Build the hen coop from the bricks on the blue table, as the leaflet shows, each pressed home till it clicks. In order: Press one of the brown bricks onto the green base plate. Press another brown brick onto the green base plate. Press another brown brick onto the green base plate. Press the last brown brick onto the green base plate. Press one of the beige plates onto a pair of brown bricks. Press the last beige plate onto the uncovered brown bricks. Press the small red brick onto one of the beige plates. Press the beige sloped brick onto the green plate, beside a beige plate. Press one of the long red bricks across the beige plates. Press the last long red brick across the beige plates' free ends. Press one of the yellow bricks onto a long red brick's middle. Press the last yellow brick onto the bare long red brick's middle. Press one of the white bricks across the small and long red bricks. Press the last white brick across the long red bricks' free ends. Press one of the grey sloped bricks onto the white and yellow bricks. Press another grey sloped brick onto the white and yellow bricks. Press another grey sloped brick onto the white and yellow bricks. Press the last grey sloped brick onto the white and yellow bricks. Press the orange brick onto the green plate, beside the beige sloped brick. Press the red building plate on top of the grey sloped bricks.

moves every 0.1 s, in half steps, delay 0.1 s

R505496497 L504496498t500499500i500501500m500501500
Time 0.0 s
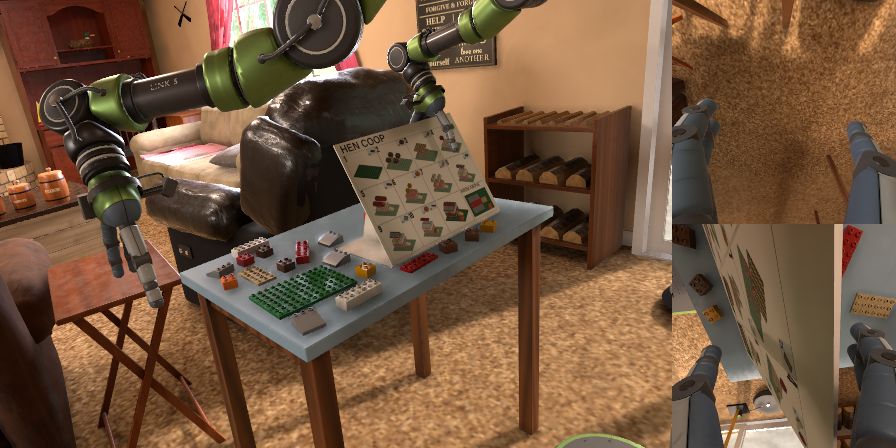C519 R556564569500600500441500581126t500425646i512574647m488574647e600478523 L424564402500600500559500419126t500575645i512426647m488426647e498490408

R504494501496492505500 L513504493500504500500t500491500i500509500m500509500
R504486508489478514500t500501500i500499500m500499500 L531512484500512503500t500488500i500512500m500512500
R504476518482458529500t500509500i500491500m500491500 L560524469502520504500t500489500i500511500m500511500
R507464523477438543500t500512500i500488500m500488500 L592530455501524506500t500489500i500511500m500511500
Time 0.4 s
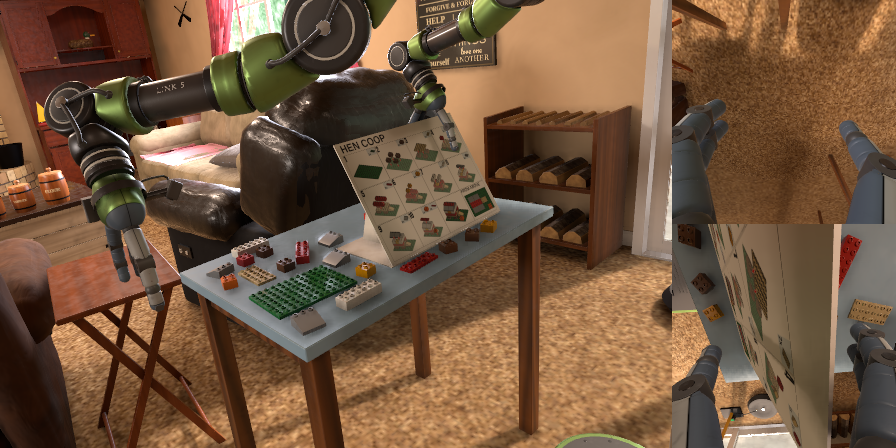C519 R555562570493600494432500574126t500428646i512571647m488571647e601476525 L428566400499600500554501416109t500564646i512438647m488438647e505495407

R510456526476424553500t500511499i500489499m500489499 L619532446500522503500t500489500i500511500m500511500
R513452523480416561500t500510499i500490499m500490499 L636530441500514503500t500489500i500511500m500511500
R517452514490412564500t500511500i500489500m500489500 L641528441t500489500i500511500m500511500
R523452500502410565500t500512500i500488500m500488500 L643528442500500500500t500489500i500511500m500511500
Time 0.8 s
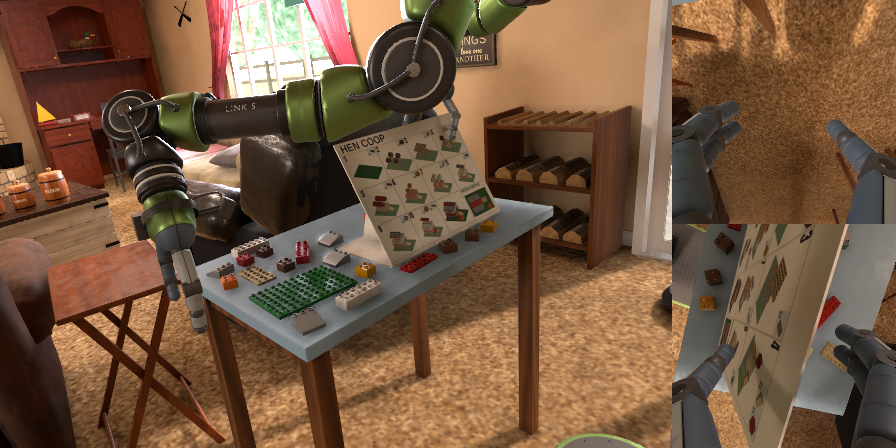C519 R556554574468591473409479536096t500443645i512556646m488556646e607479527 L449571390497600501546502411083t500550646i512451647m488451647e529509403

R532456482514412562500t500512500i500488500m500488500 L640526445498498499500t500489500i500511500m500511500
R543460465525416558500t500512500i500488500m500488500 L637522445498494499500t500489500i500511500m500511500
R557474443533422549500t500512500i500488500m500488500 L636520447498494499500t500489500i500512500m500512500
R574488419540430537500t500512500i500488500m500488500 L639520447500492497500t500497499i500502499m500502499
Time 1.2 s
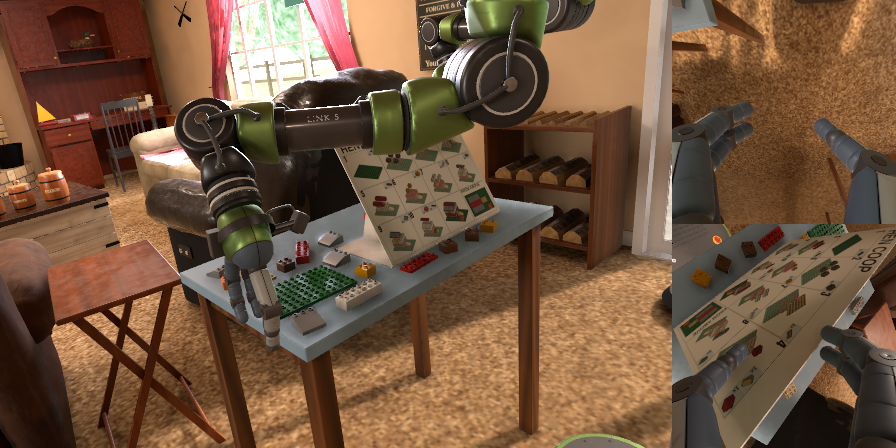C519 R562547570454581463417446485066t500458645i512541647m488541647e620496514 L473576381497600501548502412056t500537646i512464647m488464647e552514401

R586504397541440525500t500512500i500488500m500488500 L643522445500492497500t500486497i500511498m500511498
R593520385541450512500t500508499i500494499m500494499 L646522444500490497500t500498500i500501500m500501500
R595532379536460503500t500502500i500498500m500498500 L646522444498490499500t500487497i500511498m500511498
R597540378531470494500t500507498i500495499m500495499 L645522446498490499500t500502501i500501501m500501501
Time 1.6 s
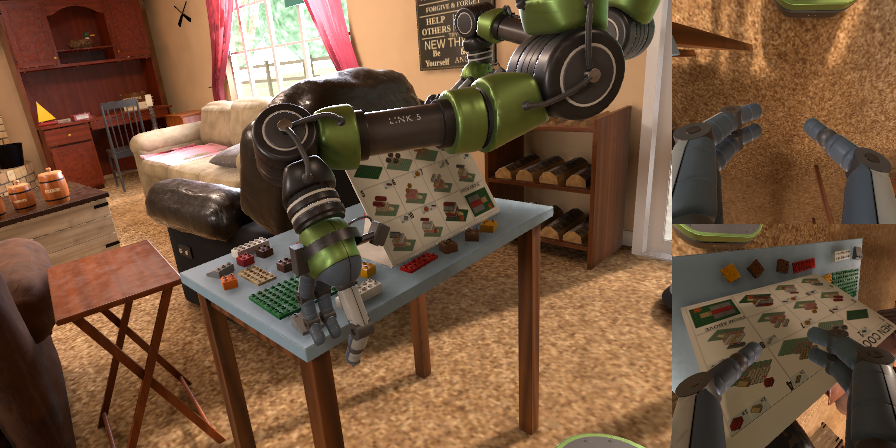C519 R578550552457585469434447447046t500468645i512531646m488531646e636511489 L498579371498600501552502415041t500529645i512470646m488470646e573514405

R597544378526478490500t500517495i500487497m500487497 L643522448498492499500t500502501
R598548379524482486500t500503500i500498500m500498500 L639520450498490499500
R597550380522484485500t500494502i500503501m500503501 L626518454497490498500
R597552380519486482500i500506502m500506502 L601514463497492498500
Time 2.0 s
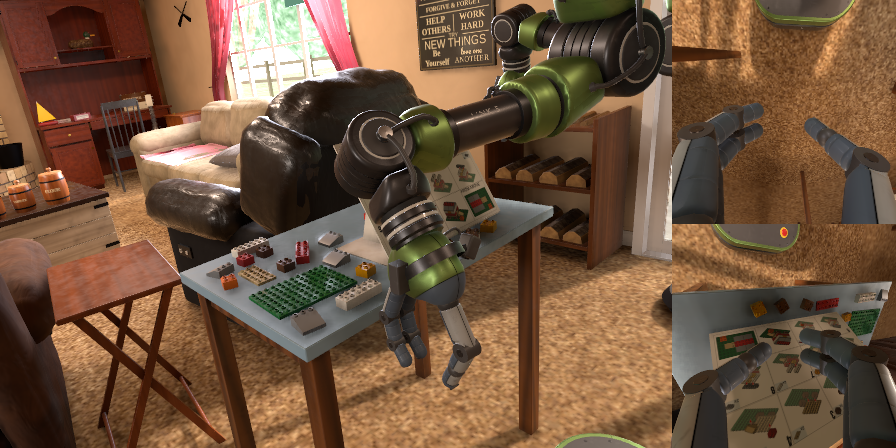C519 R595558531467592478438461432035t500474644i512527646m488527646e653514463 L522583362499600501557501418042t500530645i512471647m488471647e587510416

R597552380516490482500 L569508473497494498500
R595552379515492481500 L537504486
R596552382515496481500
R595552384513500480500
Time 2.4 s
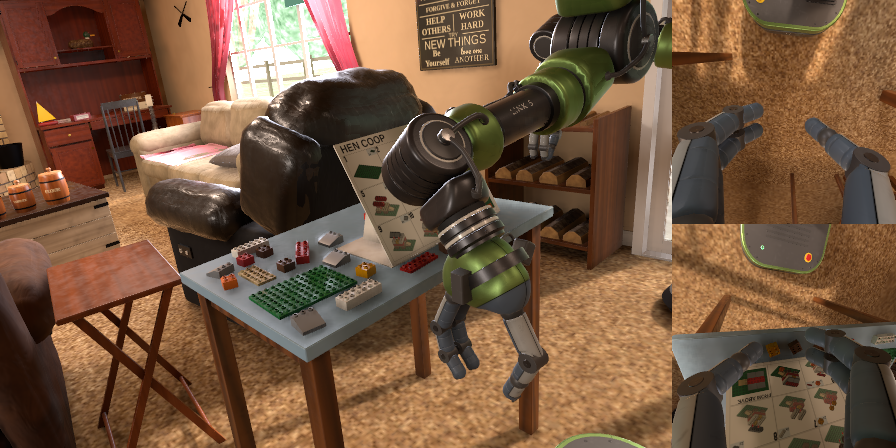C519 R612567510478597486438475425043t500469645i512529647m488529647e673509444 L531584359500600500559500420042t500530646i512471647m488471647e589508422

R593554385510506480500
R589554387511512480500
R586554395509520479500
R578552404509526479500
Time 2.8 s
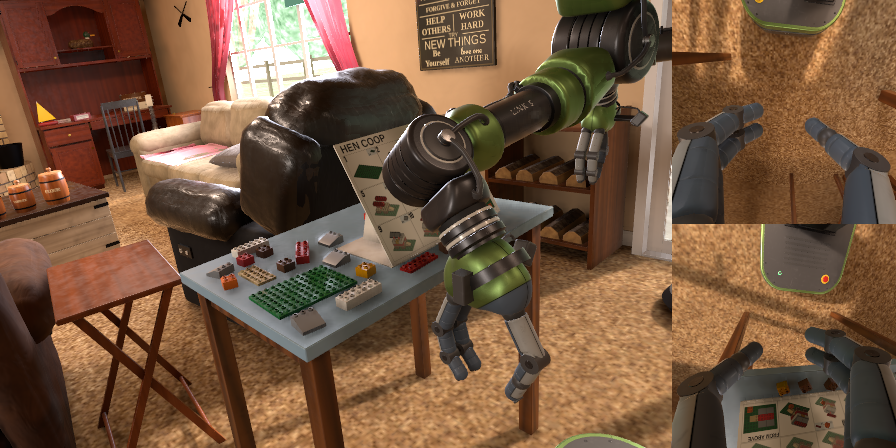C519 R627577491490599494431488428043t500469645i512529647m488529647e696499445 L531584359500600500559500420042t500530646i512471647m488471647e589508421

R569546419508528481500
R551536438507526485500
R532524459504520488500
hold
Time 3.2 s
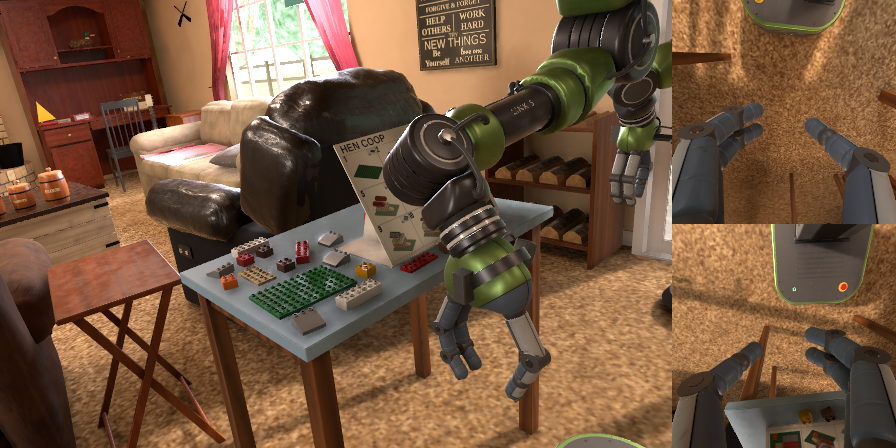C519 R638584480498600500421499439043t500469645i512529647m488529647e705497464 L531584359500600499559500420042t500530646i512471647m488471647e589508421

R504504488
R499500494
hold
hold
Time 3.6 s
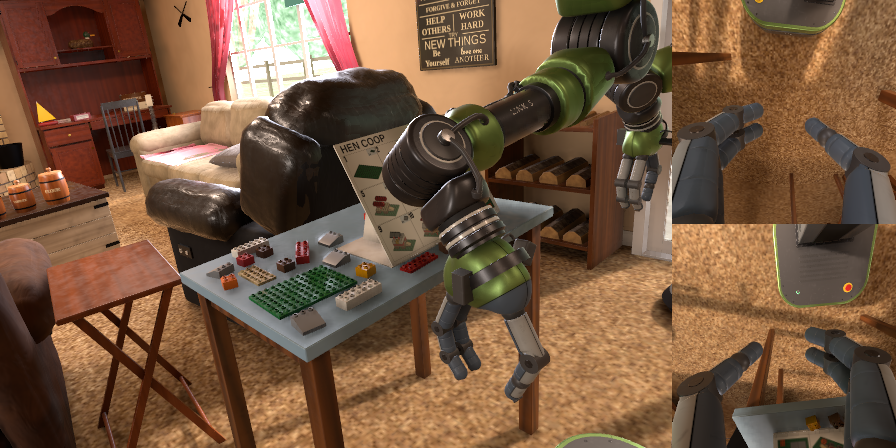C519 R639584478500600500419500441043t500469645i512529647m488529647e704497466 L531584359500600500559500420042t500530646i512471647m488471647e589508421

hold
hold
B504499501
B513498502
B524497504
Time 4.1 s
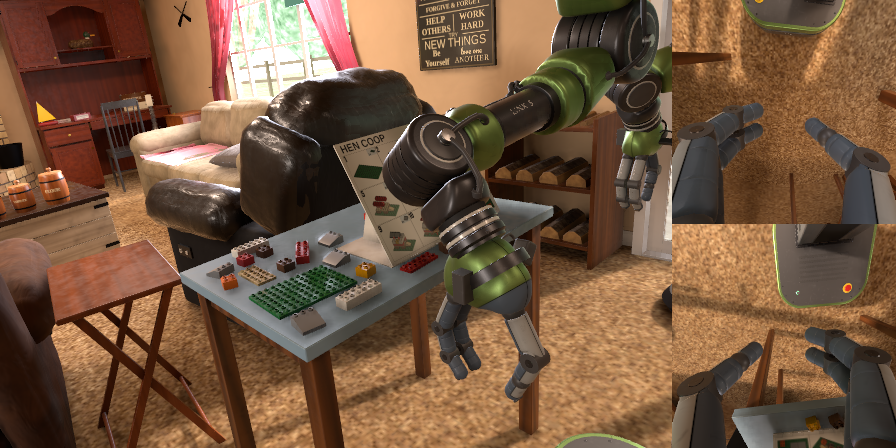C519 R638584479500600500420500441043t500469645i512529647m488529647e703497468 L531584359500600500560500420042t500530646i512471647m488471647e588508423

B534496505
B543495506
B551494508
B557493509
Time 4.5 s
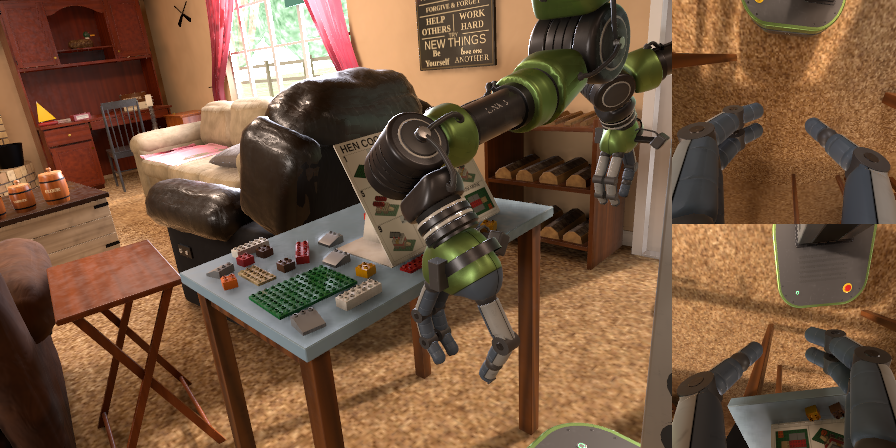C519 R630584493500600500420500439043t500469645i512529647m488529647e694497484 L524584371500600500561500421042t500530646i512471647m488471647e580508437

B561492510
B564492510
B566492510
B567492510
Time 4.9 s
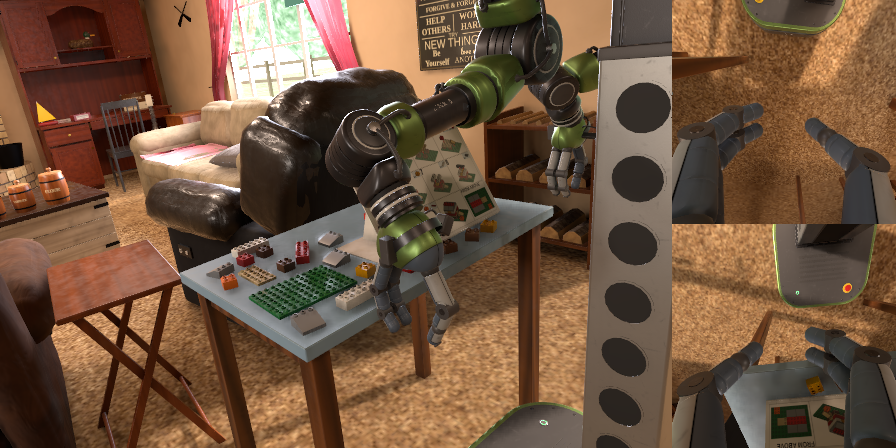C519 R615584516500600500422500437043t500469645i512529647m488529647e679497510 L513584392500600500563500422042t500530646i512471647m488471647e566508460

B565492510
B561492510
B556493509
B549494508
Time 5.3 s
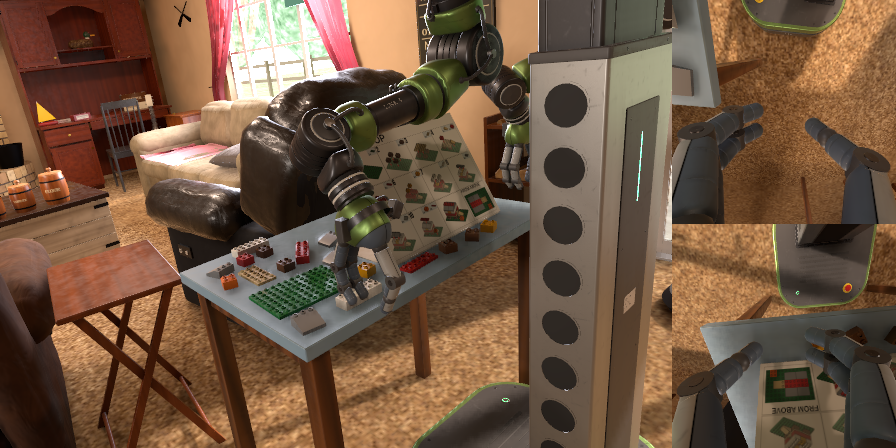C519 R598584540500600499424500435043t500469645i512529647m488529647e663497535 L500584413500600499565499424042t500530646i512471647m488471647e552508481

B541495506
B532496505
B523497504
B512498502
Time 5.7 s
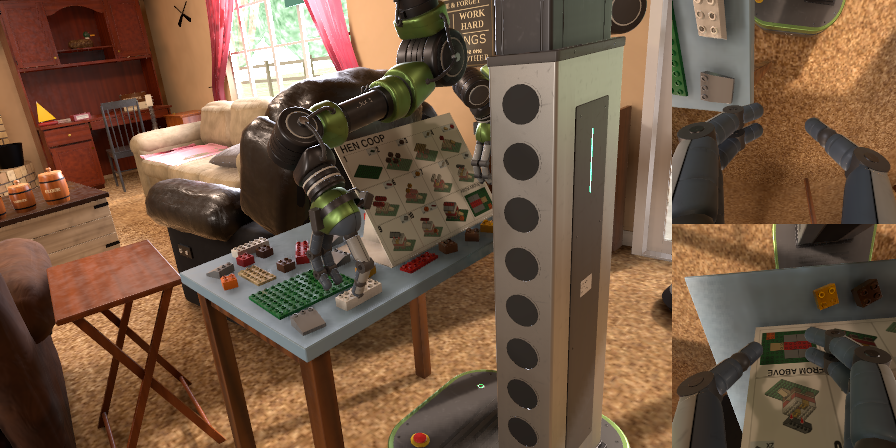C519 R588584554500600499425500433043t500469645i512529647m488529647e654497548 L492584425500600499567499425042t500530646i512471647m488471647e543508493

hold
hold
hold
hold
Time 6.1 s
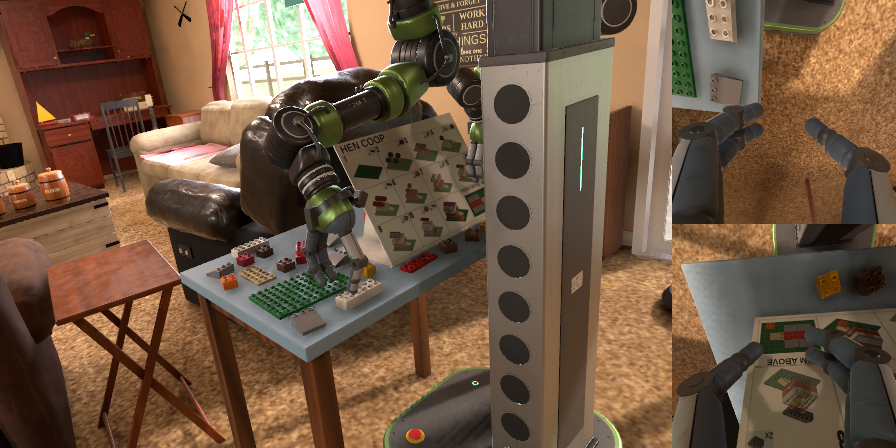C519 R587584555500600500425500433043t500469645i512529647m488529647e654497549 L491584426500600500567500426042t500530646i512471647m488471647e543508494

hold
hold
R499484513
R501462525
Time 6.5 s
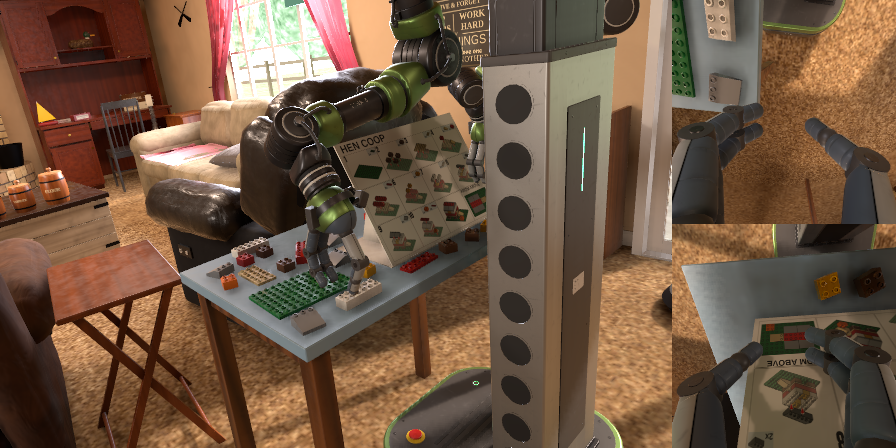C519 R587584555500600499425500433043t500469645i512529647m488529647e654497548 L491584426500600499567500426042t500530646i512471647m488471647e543508494

R502434544
R503412558
R503396569
R502390576
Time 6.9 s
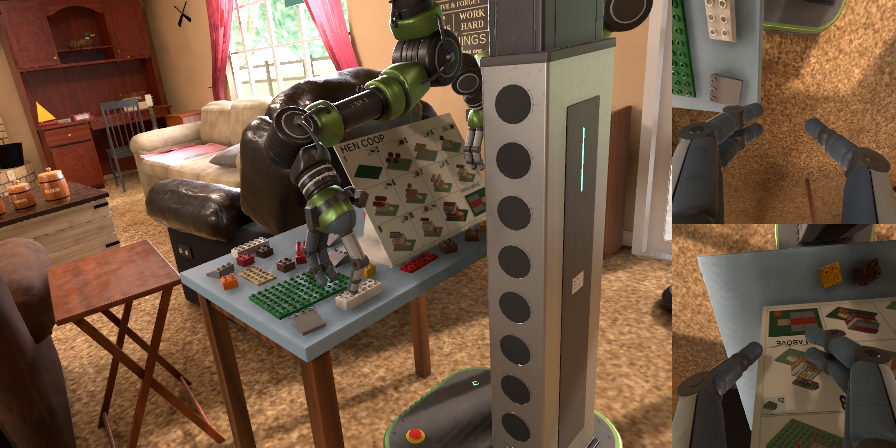C519 R587573563500600499425499433043t500469645i512529647m488529647e654495528 L491584426500600499567500426042t500530646i512471647m488471647e543508494

R503388581
R503394578
R504410565
R504434548
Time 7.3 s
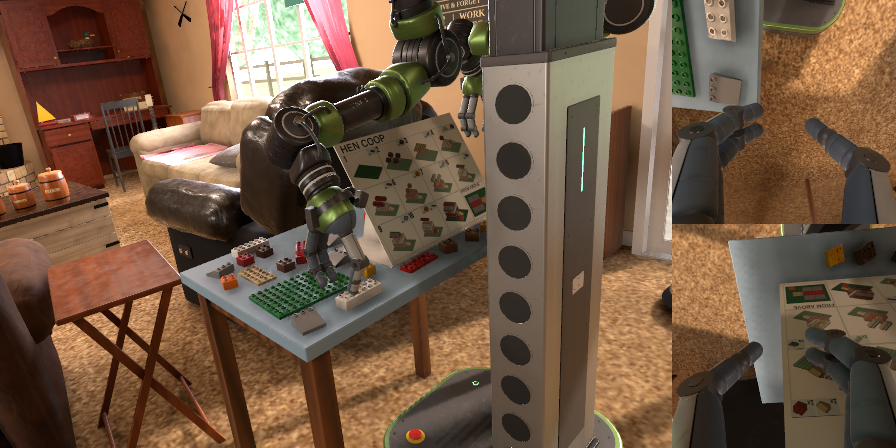C519 R588554576500600499425499433043t500469645i512529647m488529647e641498511 L491584426500600500567500426042t500530646i512471647m488471647e543508494

R502462527
R502484513
hold
hold
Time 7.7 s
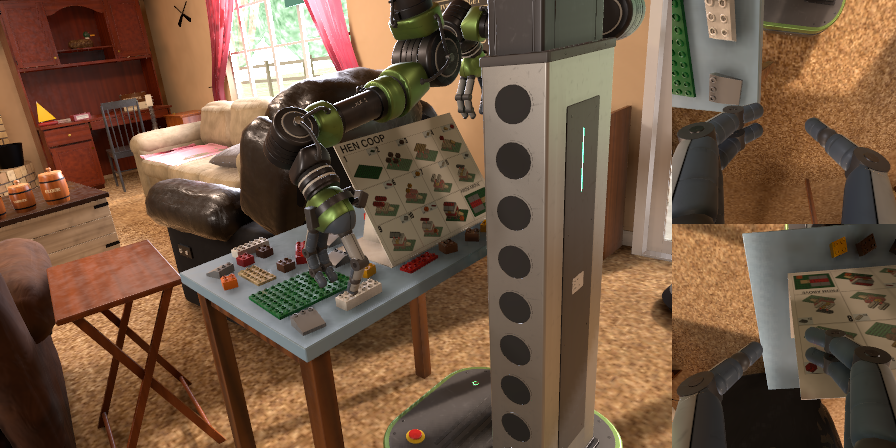C519 R588547581500600499425500433043t500469645i512529647m488529647e636500510 L491584426500600499567500426042t500530646i512471647m488471647e543508494

hold
R500498500
R500490500e503490500 L500490500e500490500
R500476500e503476500 L500476500e500476500
R500466500e503464500 L500466500e500466500
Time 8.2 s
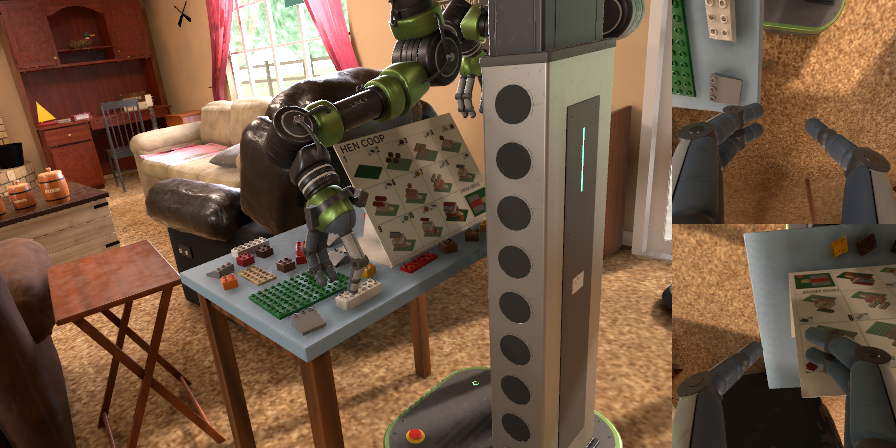C519 R588546581500600500425500433043t500469645i512529647m488529647e636498510 L491583426500600499567500426042t500530646i512471647m488471647e543507494

R500468500e501466501 L500470500e500468500
L500482500
hold
hold
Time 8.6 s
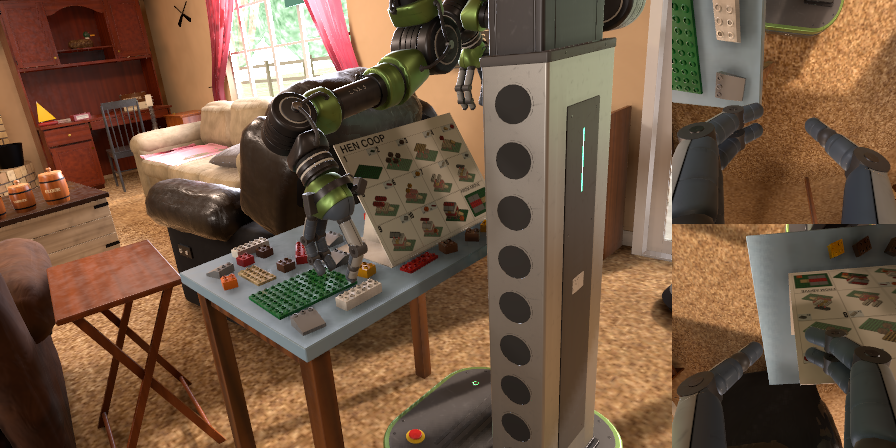C519 R588542581500600500425500433043t500469645i512529647m488529647e636494510 L491579426500600500567500426042t500530646i512471647m488471647e543502494

L486506512499490501500
L467516526496478504500
L442528547493460510500
L424534562492448514500
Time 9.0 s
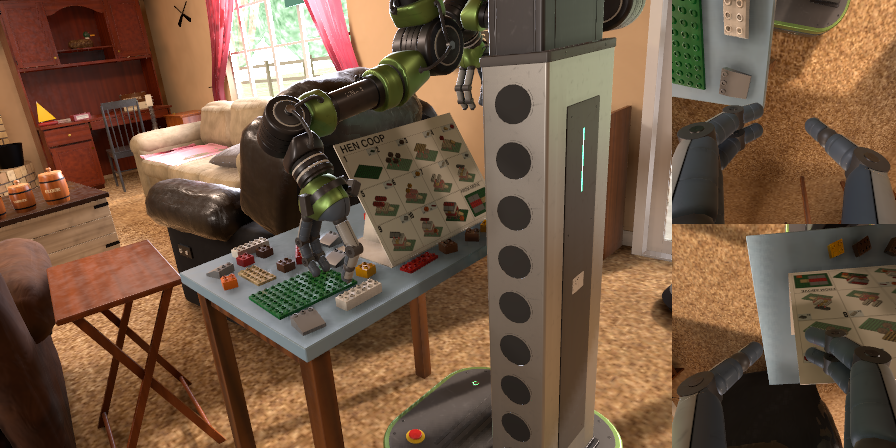C519 R588542581500600500425500433043t500469645i512529647m488529647e636494510 L486581430498600497575500433042t500530646i512471647m488471647e544503489

L415538577492440517500
L414538587493438519500
L417532595495438520500
L424524602496440521500
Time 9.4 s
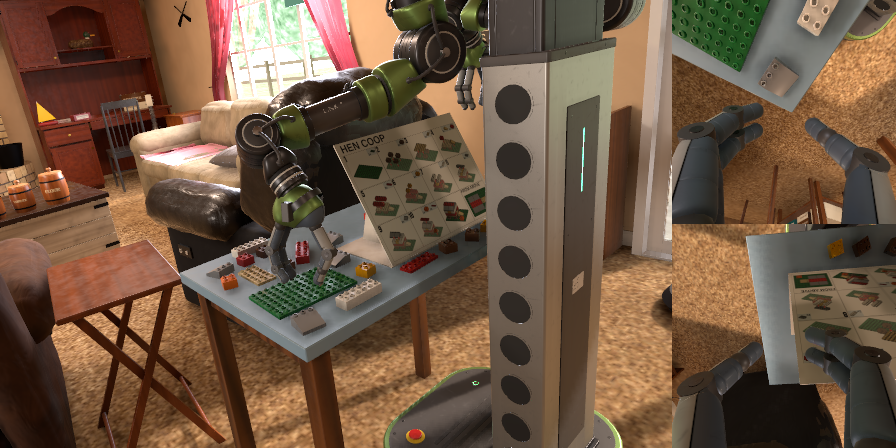C519 R588542581500600500425500433043t500469645i512529647m488529647e636494510 L472587444489599489593506464042t500530646i512471647m488471647e541506478

L436514610495442523500
L450506618496444524500
R501500499 L466490625496448524500
L484476632499452521500
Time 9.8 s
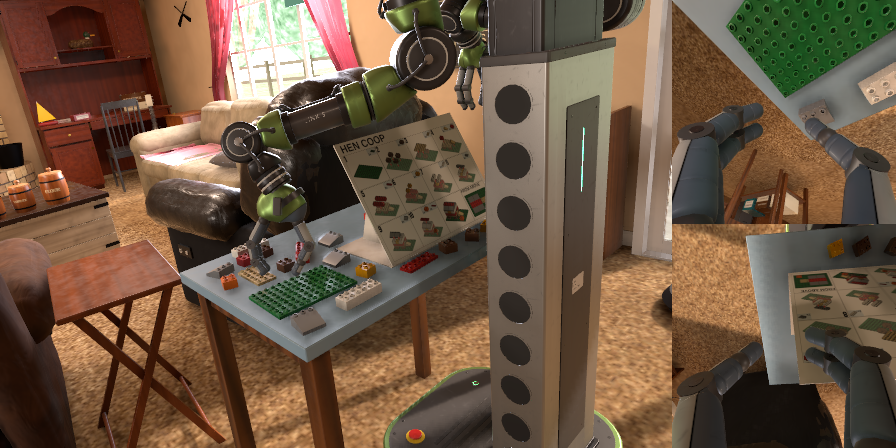C519 R588542581500600500425500433043t500469645i512529647m488529647e636494510 L462589463481596479598519496042t500530646i512471647m488471647e537507470

L506460633500458520500
L524446628502462518500
L546432619503466514500
L563422610506470511500
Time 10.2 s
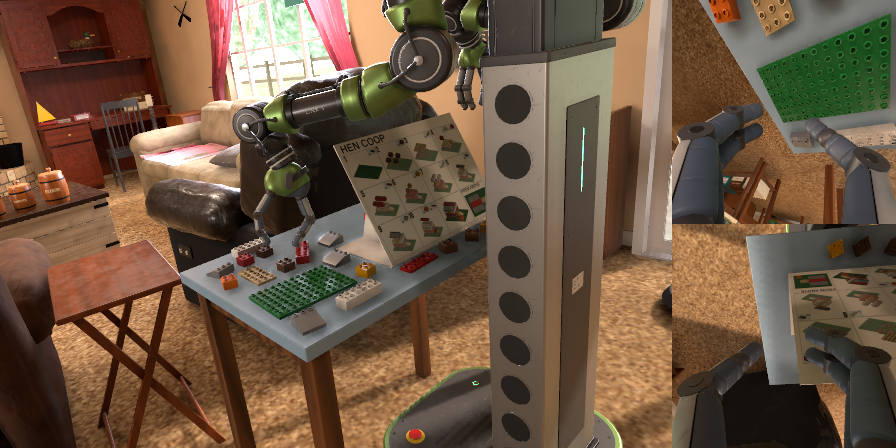C519 R588542581500600500425500433043t500469645i512529647m488529647e637494510 L464580485476593472594530518042t500530646i512471647m488471647e538506462

L586418599507476507500
L599418587509482505500
L616422572510488501500
L627426561511494497500
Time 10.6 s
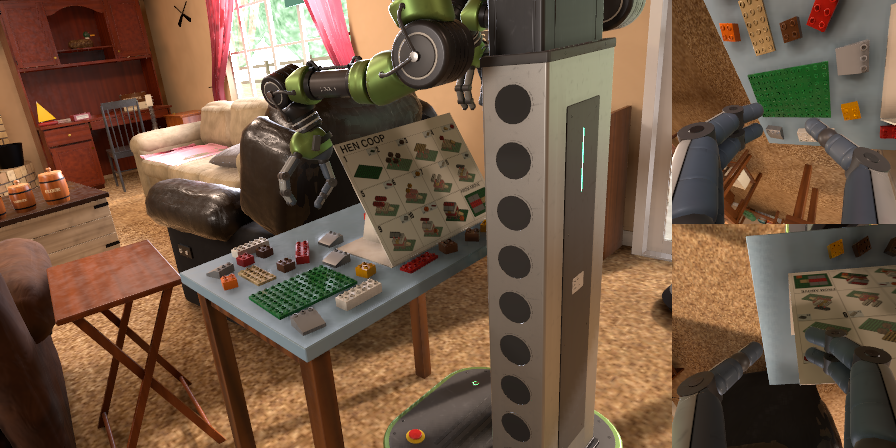C519 R588542581500600500425500433043t500469645i512529647m488529647e637494510 L480567501475593472589533531042t500530646i512471647m488471647e539504450

L637438551513500493500
L644448546513504490500
L649464541512508487500
L652478538511512486500
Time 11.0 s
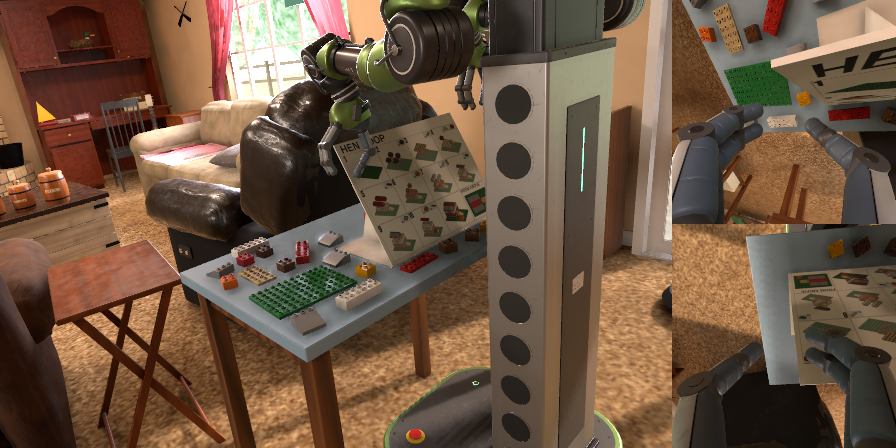C519 R588542581500600500425500433043t500469645i512529647m488529647e637494510 L505557510478595479591528531042t500530646i512471647m488471647e531501436

L651498536510516484500
L651514536510520484500
L651532536510522484500
L649548535508526483500
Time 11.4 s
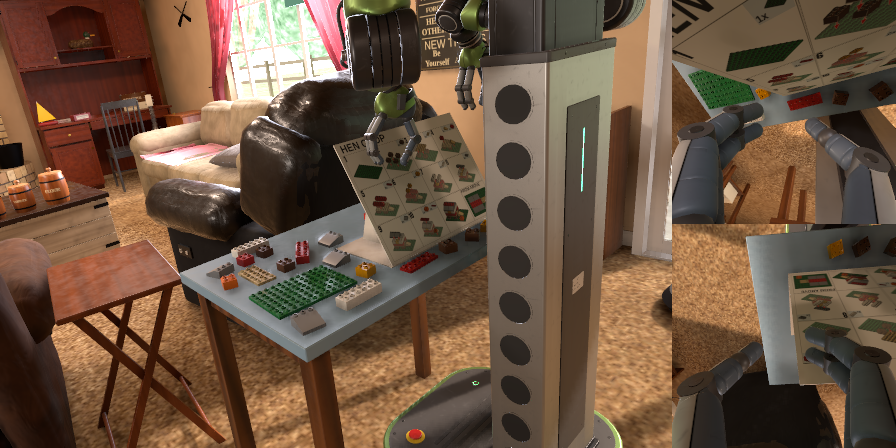C519 R588542581500600500425500433043t500469645i512529647m488529647e637494510 L531559516483597485596520522042t500530646i512471647m488471647e513501435

L646564532508530483500
L639578528508534483500
L626596521508540483500
L612610516508546480500
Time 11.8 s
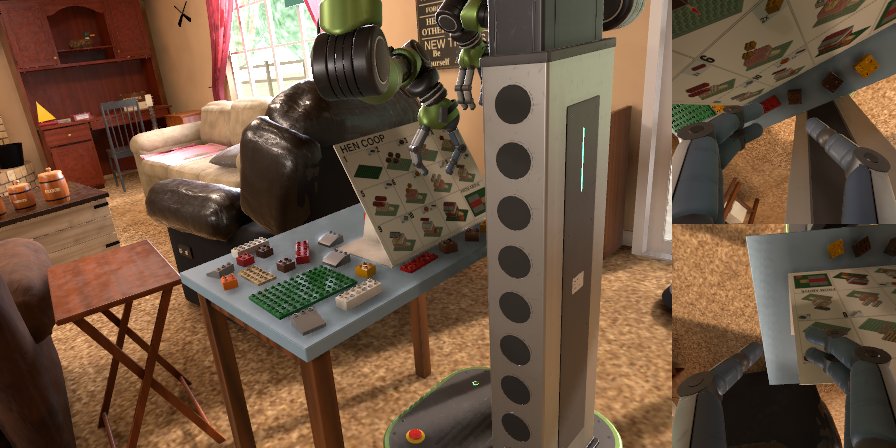C519 R588542581500600500425500433043t500469645i512529647m488529647e637494510 L555572521489599492599511503042t500530646i512471647m488471647e506505448

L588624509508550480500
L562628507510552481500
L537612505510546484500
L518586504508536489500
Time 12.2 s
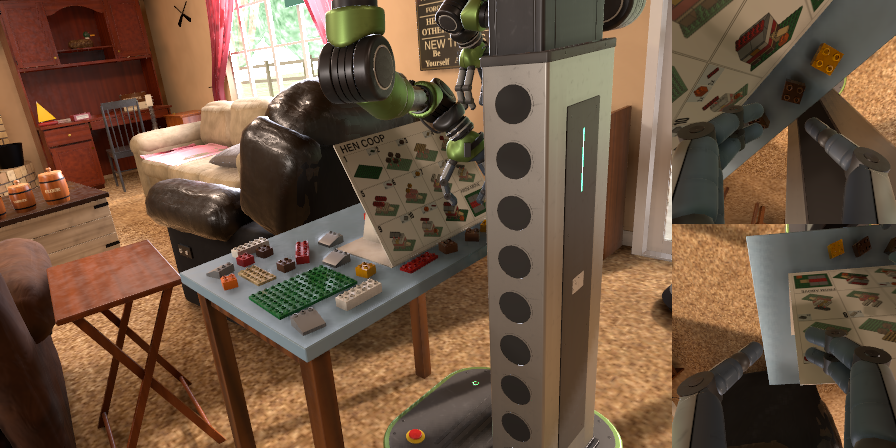C519 R588542581500600500425500433043t500469645i512529647m488529647e637494510 L567593523497600498596502473042t500530646i512471647m488471647e510508459

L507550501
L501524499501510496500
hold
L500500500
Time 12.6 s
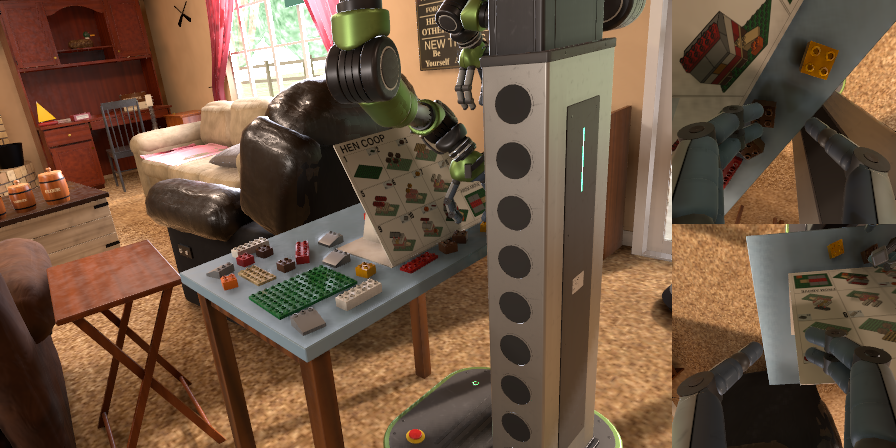C519 R588542581500600500425500433043t500469645i512529647m488529647e637494510 L568599523500600500593500464042t500530646i512471647m488471647e511508462

hold
L500498500
L500488500
L499476499
L500466500
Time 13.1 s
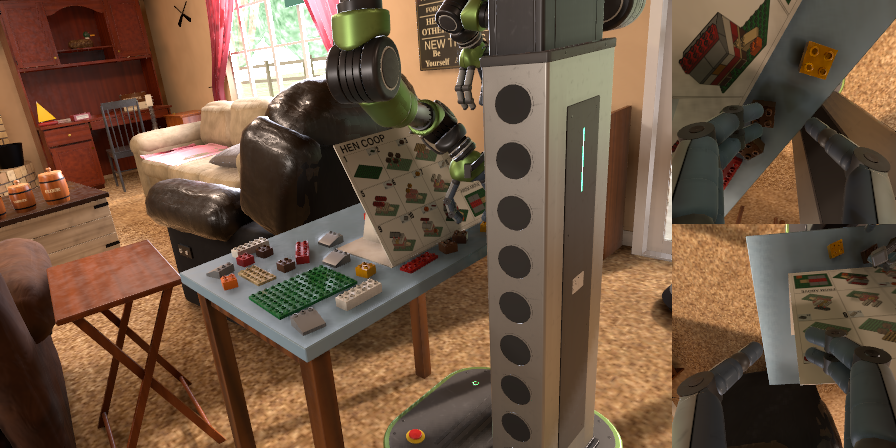C519 R588542581500600500425500433043t500469645i512529647m488529647e637494510 L569598523500600500593500464042t500530646i512471647m488471647e511508461

L499466499
L500476500
hold
hold
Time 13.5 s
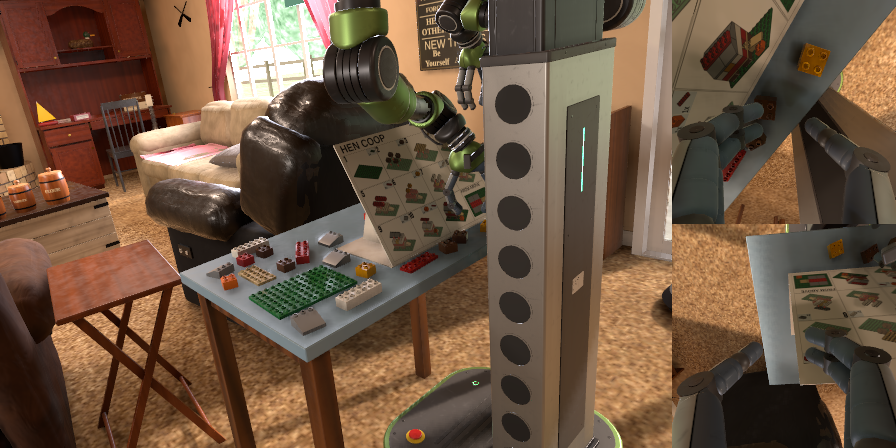C519 R588542581500600500425500433043t500469645i512529647m488529647e637494510 L568593523500600500593500464042t500530646i512471647m488471647e510508460

hold
B499500500
B491500500
B477500499
B462499498
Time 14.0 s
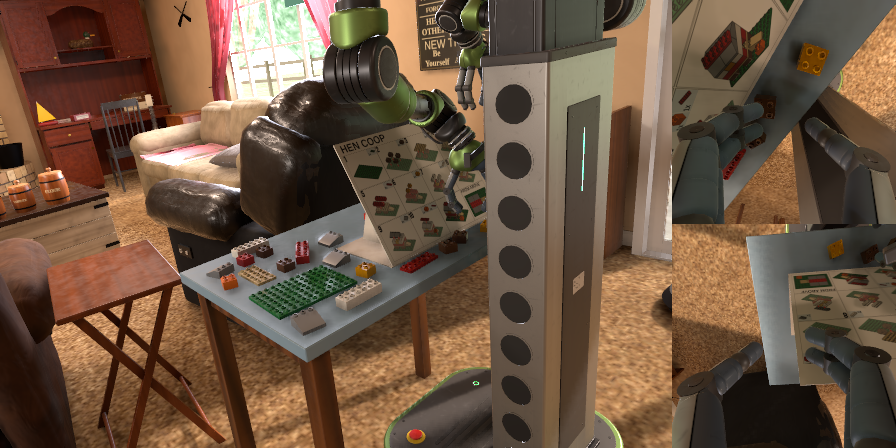C519 R589542580501600499425500433043t500469645i512529647m488529647e639494507 L569593522501600499593499464042t500530646i512471647m488471647e513508457

B452499497
B446499497
L504498496501500501500 B447499498
B455499498
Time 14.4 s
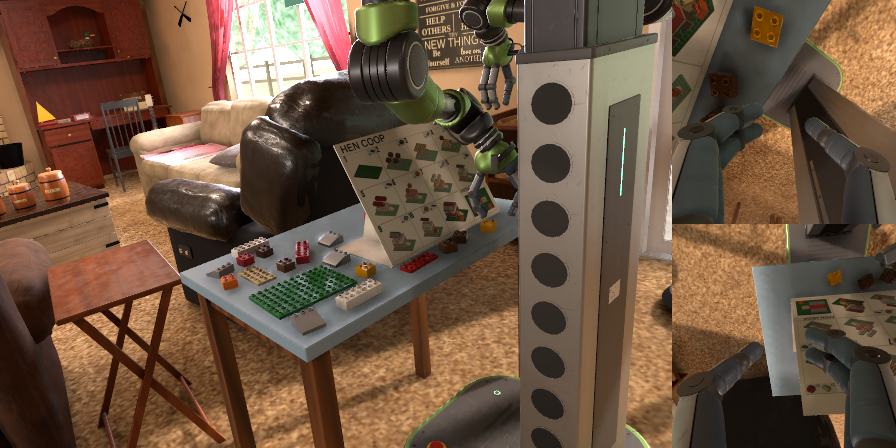C519 R605542563500600500425500434043t500469645i512529647m488529647e654494490 L584593506500600500593500464042t500530646i512471647m488471647e527508442

B468499498
B484500499
hold
hold
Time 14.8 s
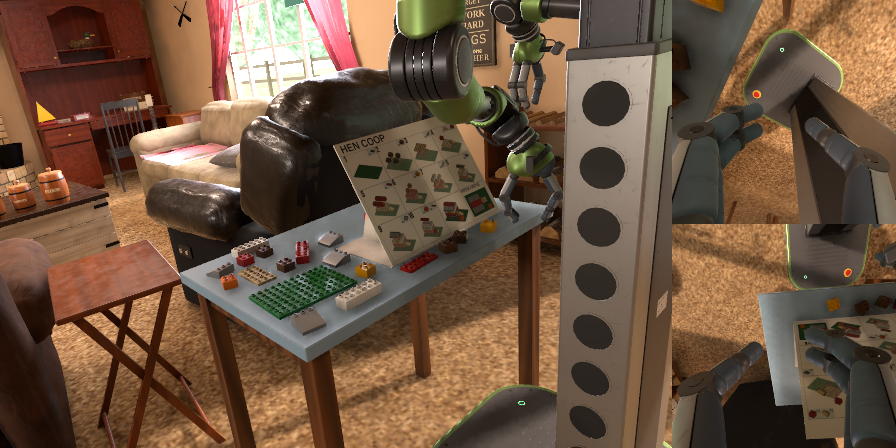C519 R613541555500600500425500434043t500469645i512529647m488529647e659494484 L593593497500600500593501463042t500530646i512471647m488471647e533508435

hold
L501500496
hold
hold
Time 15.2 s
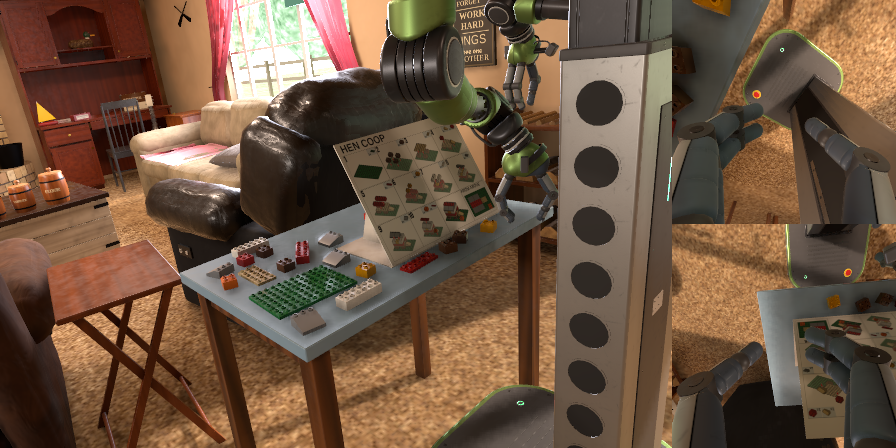C519 R611542556500600499425500434043t500469645i512529647m488529647e660494484 L591593498500600500593500463042t500530646i512471647m488471647e533508435

hold
hold
hold
L485482505500490500500
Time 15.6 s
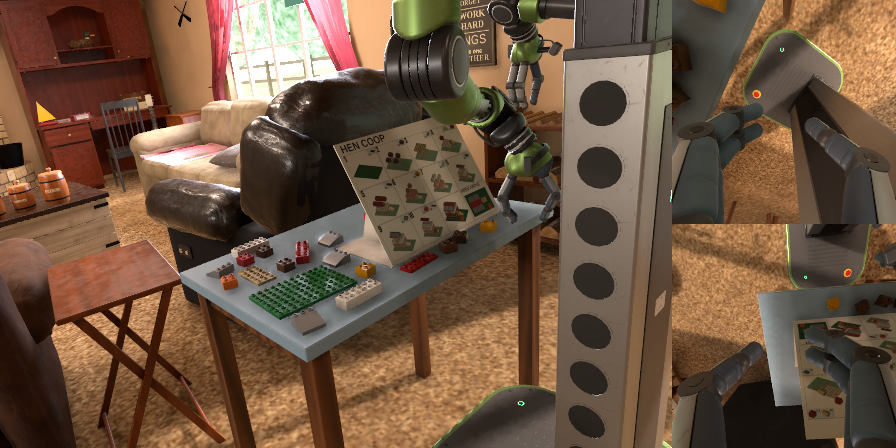C519 R612542555500600500425500434043t500469645i512529647m488529647e660494484 L592593497500600500593500463042t500530646i512471647m488471647e533508435

L466466510500480500500
L430462522500462500500
L398470533500450500500
L371490541500440500500
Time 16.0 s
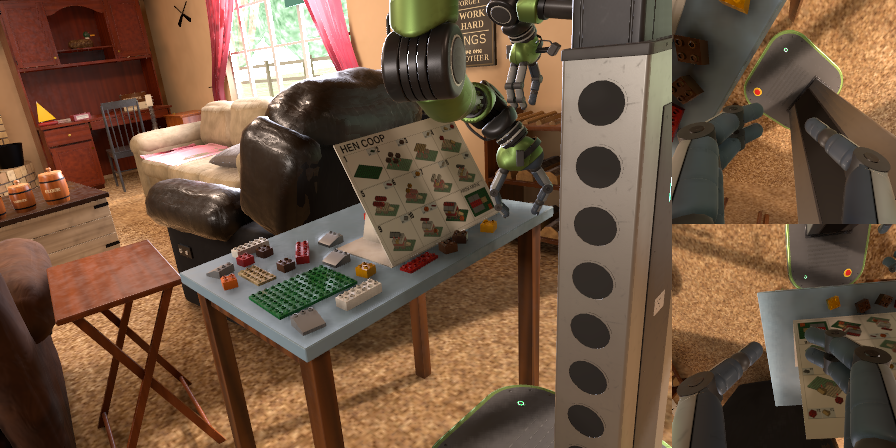C519 R612542556500600500425500434043t500469645i512529647m488529647e660494484 L584588500500600500597500477042t500530646i512471647m488471647e532507429

L360508544501438501500
L363532544501438501500
L375550539500442503500
L408560529500454503500
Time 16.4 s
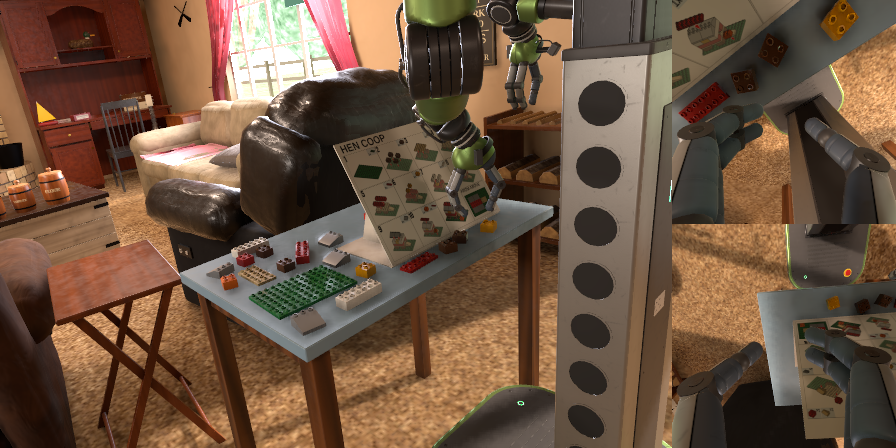C519 R612542555500600500425500434043t500469645i512529647m488529647e660494484 L561590508501600500599499513042t500530646i512471647m488471647e540506425

L443560517500468503500
L473542508500482503500
hold
L497506500
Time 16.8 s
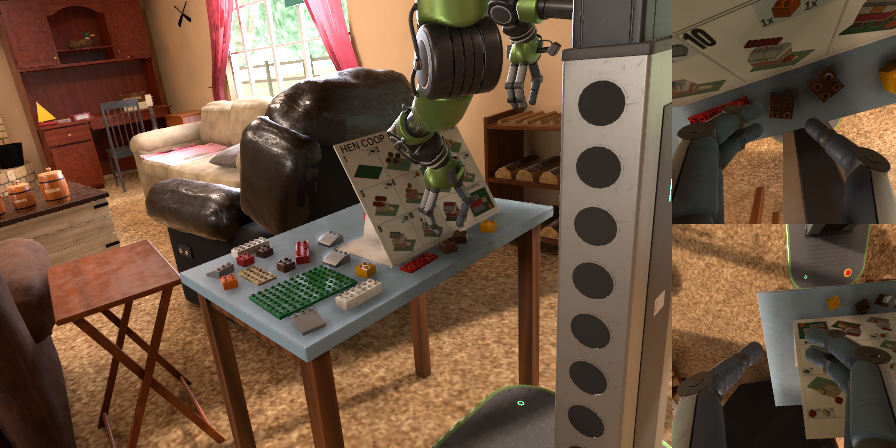C519 R612542556500600500425500434043t500469645i512529647m488529647e660494484 L551599511501600499595499532042t500530646i512471647m488471647e542507428

L499500499501500501500
hold
L500500500
L500502500
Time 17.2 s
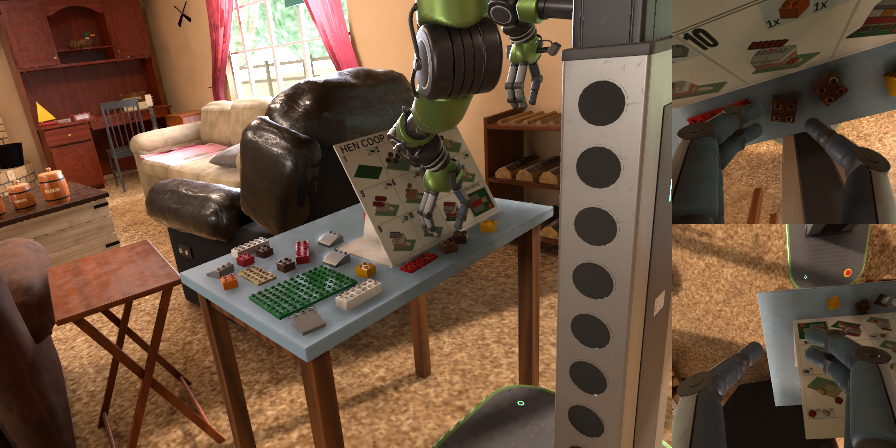C519 R612542556500600500425500434043t500469645i512529647m488529647e660494484 L551599511500600500595500532042t500530646i512471647m488471647e542507428

L501516499500502500500
L501530496
L501540496501502501500
L501540499
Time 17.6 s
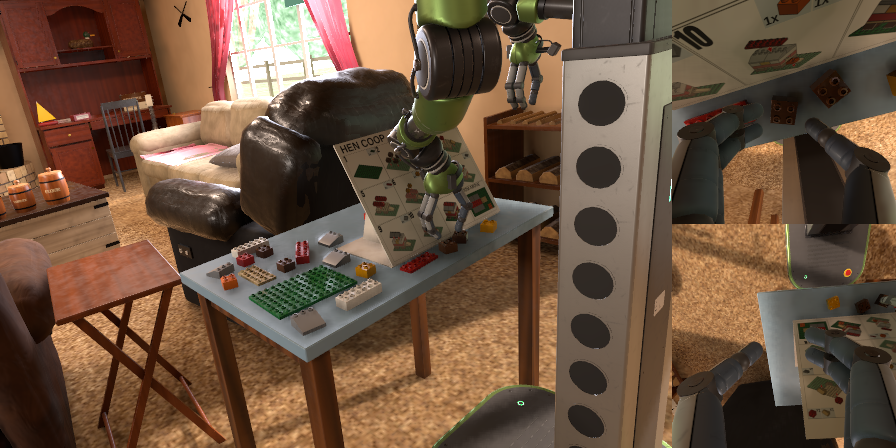C519 R612542556500600500425500434043t500469645i512529647m488529647e660494484 L551603510500600500595500531042t500530646i512471647m488471647e542507429

L500532500
L500522500
hold
L500504500
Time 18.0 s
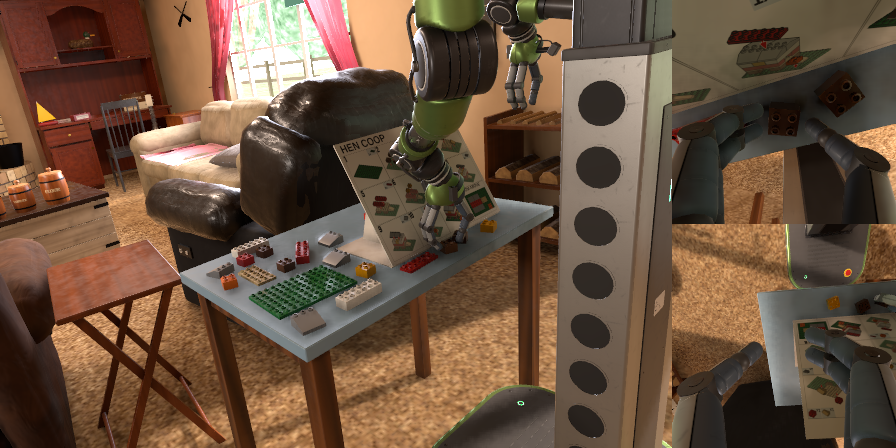C519 R612542556500600500425500434043t500469645i512529647m488529647e660494484 L551608510500600500595500531042t500530646i512471647m488471647e541507431

hold
Lt500496500i500505500m500505500
Lt500488500i500512500m500512500
Lt500488500i500512500m500512500
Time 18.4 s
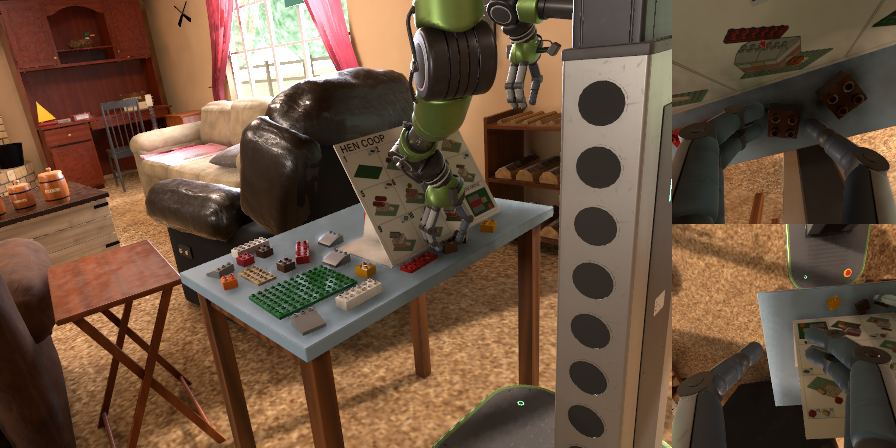C519 R612542556500600500425500434043t500469645i512529647m488529647e660494484 L551608510500600500595500531034t500526646i512475647m488475647e541507431

Lt500496499i500503499m500503499
Lt500486494i500511496m500511496
Lt500474487i500521491m500521491
Lt500469484i500526489m500525489
